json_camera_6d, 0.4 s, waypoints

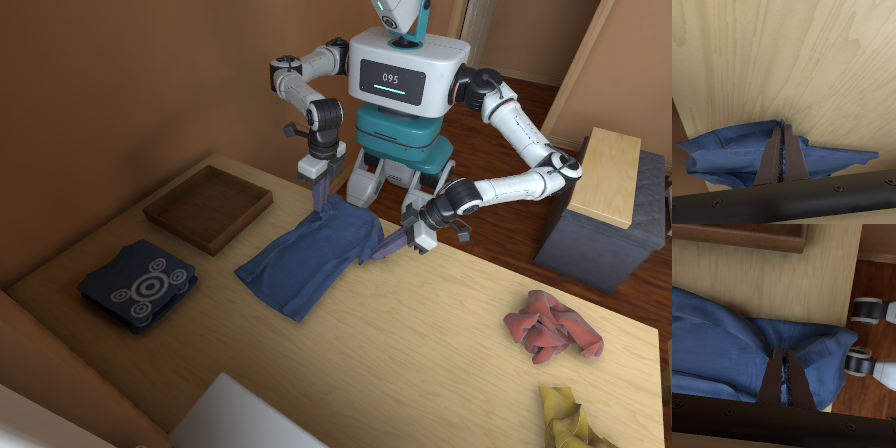R -41 -51 897, -7 67 74, 55 -59 59, 7. L 107 73 874, -61 51 61, -11 71 -70, 4. Base. Camera 690, 0 -70 -71
{"right": {"position": [-0.041, -0.051, 0.897], "rotation": [-0.829, -0.453, 0.327, 0.554, -0.592, 0.586], "gripper": 0.007}, "left": {"position": [0.107, 0.073, 0.874], "rotation": [0.783, 0.492, 0.380, -0.106, 0.708, -0.698], "gripper": 0.004}, "base": [0.000, 0.000, 0.000]}

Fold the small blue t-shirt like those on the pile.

{"right": {"position": [-0.026, -0.016, 0.907], "rotation": [-0.844, -0.458, 0.278, 0.525, -0.602, 0.602], "gripper": 0.008}, "left": {"position": [0.108, 0.075, 0.876], "rotation": [0.787, 0.488, 0.378, -0.107, 0.710, -0.696], "gripper": 0.002}, "base": [0.000, 0.000, 0.000]}
